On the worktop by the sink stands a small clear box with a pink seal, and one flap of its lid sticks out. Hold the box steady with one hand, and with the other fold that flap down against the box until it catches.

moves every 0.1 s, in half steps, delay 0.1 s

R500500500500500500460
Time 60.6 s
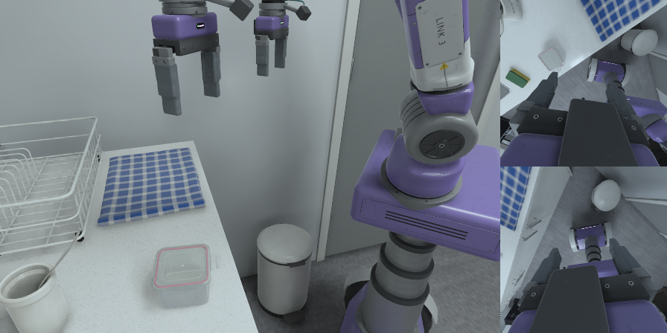C529 R514549468500600500548500588094e588484477 L477542378500600500548500588094e551483368

R497504487500496503460 L497504490500496500500
R493512464499490508460 L494510474500490500500
R489520439498482517500 L490518454500484500500
R485526419498474523460 L487526438500480500500
R483530407495472525460 L485534432500478500500
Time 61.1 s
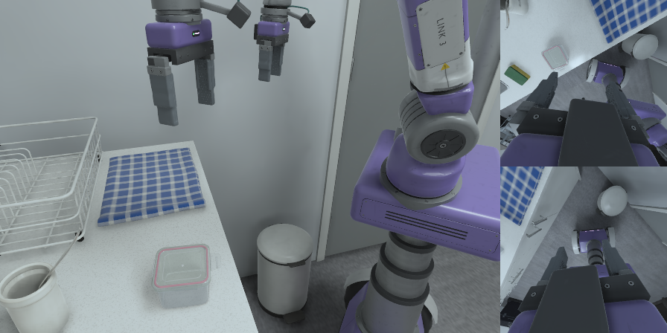C529 R512552459492600499539504592061e589483475 L475544371500600500540500592094e550484367

R482532403495472525460 L484540433500480500500
R482532403496470527460 L483544436500480500500
R482534403496470527460 L486548439500480500500
R483534405496470527500 L488554445498480501500
R483534405496472527500 L489560452498480501500
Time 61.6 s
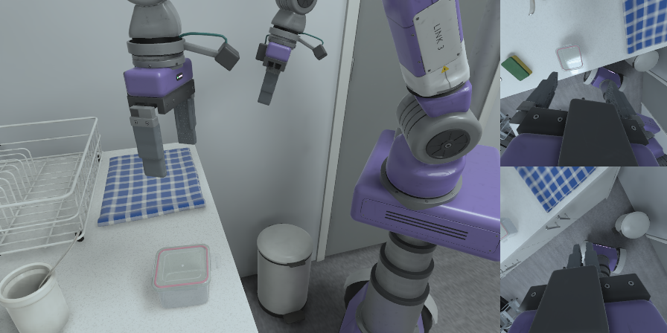C529 R507561433470595490511514598004e590482470 L471556354500600500522500598094e545487365

R483534405496472527500 L490564456500478500500
R483532405496470527500 L492568462500478500500
R485534403496470527500 L493572469500480500500
R485536403495472525500 L495574478500480500500
R483534405495472525500 L497572484500480500500
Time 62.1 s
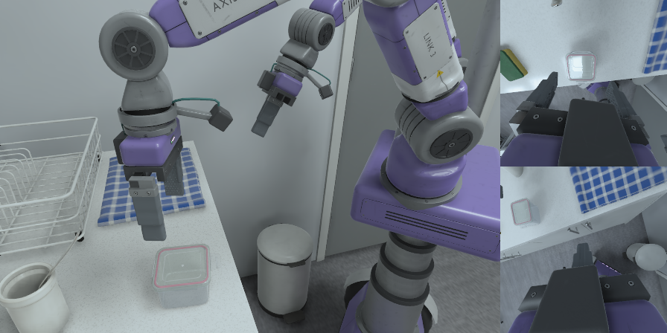C529 R503570408452585477480515597000e586484460 L468574344500600500503500600094e538492362

R485534406498470525500 L498566488498480501500
R486536405498470525500 L498550494498482501500
R486536405496472527500 L499536498500484500500
R485536406496472527500 L500522500501490502500
R485536406496472527500
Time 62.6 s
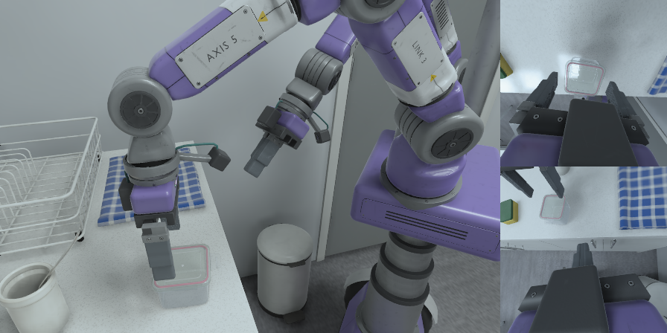C529 R499579382443572460452511587000e581490442 L468588342500600500486500599094e533497362

R487534412495474525500 L502500499500500500500
R489530421496476524500
R489524439498480520500
R491518455499486514500
R495510475498492507500
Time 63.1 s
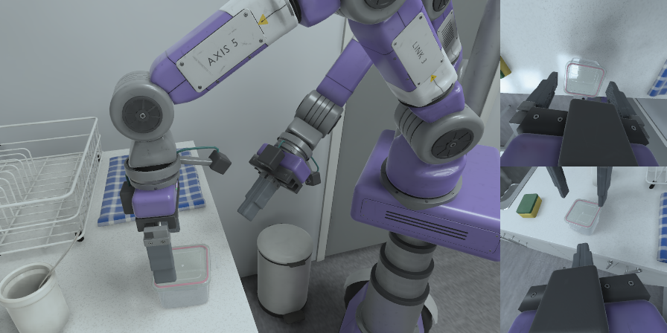C529 R496588361440559446433501574000e579502422 L468589342500600500486500599094e532497362

R498504491
hold
hold
R495500494 L501514504
R493502488 L502530506
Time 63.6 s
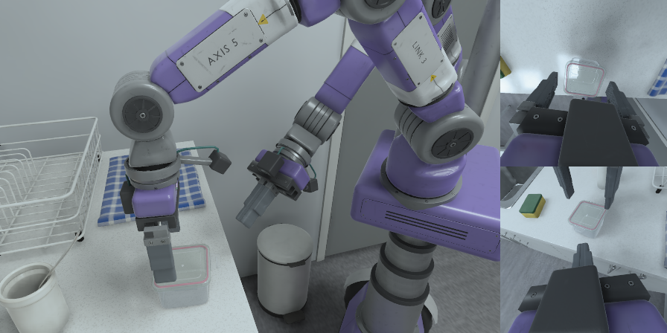C529 R495588359441557444431500573000e578504420 L468589342500600500486500599094e532497362

R489506480 L501538504
R487506475 L500536500
R487508475 L500532500
R487508475 L500530500
R487510475 L500522500
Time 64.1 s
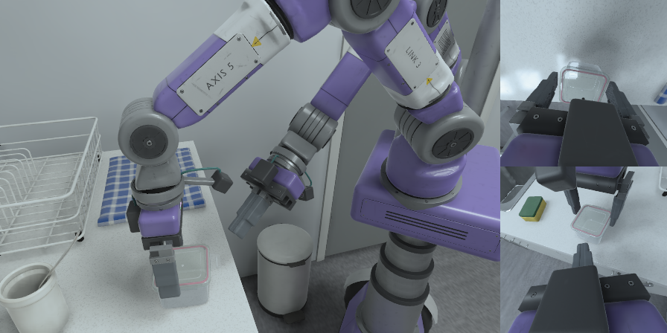C529 R492590353441558444432500573000e576508419 L468598343500600500486500599094e530500361

R487510475 L500514500500502500495
R489512478 L500506500
R490510482500502500500
R493508488
R495508491 L500500500500500500495
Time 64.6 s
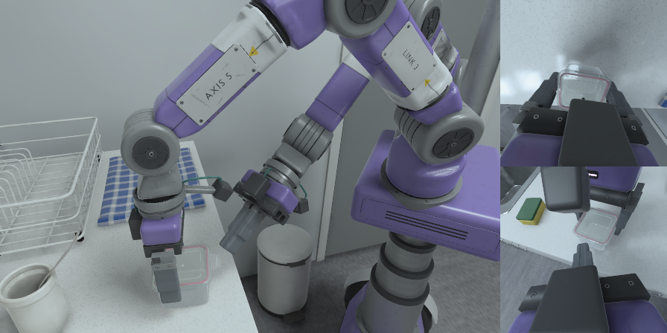C529 R489593347440558444432501573000e573514416 L468601343500600500487500599089e528501361

hold
hold
hold
R499508498 L500500500500500500495
R496518498501498502500
R496524498
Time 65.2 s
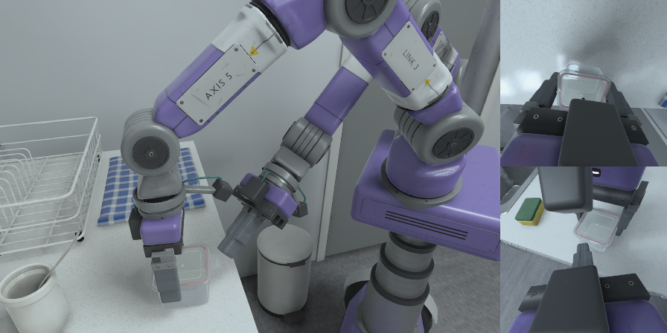C529 R489594347440557444432501573000e573516415 L468601343500600500487500599088e528501361

R496524501
R497520500
R497518500
R496514498
R492510499
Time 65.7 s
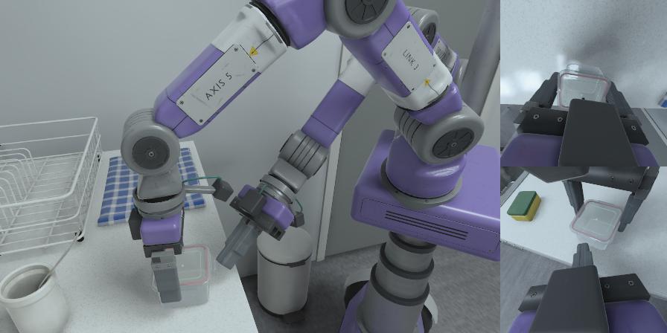C529 R488600346440557444432500573000e571520413 L468601343500600500487500599087e528501361

R490506500
R489502499
hold
R497500500
hold
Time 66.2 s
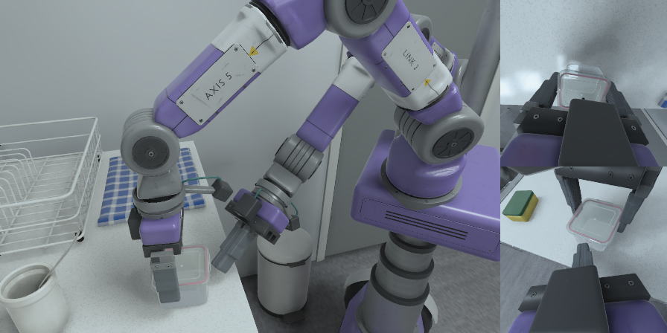C529 R486601346440558444431500573000e569522414 L468600343500600500487500599087e528501361

hold
R506500508 L501500502500500500510
R518498519
R531490531
R542482538500500500540e537454495
R546474543500500500540e541448500
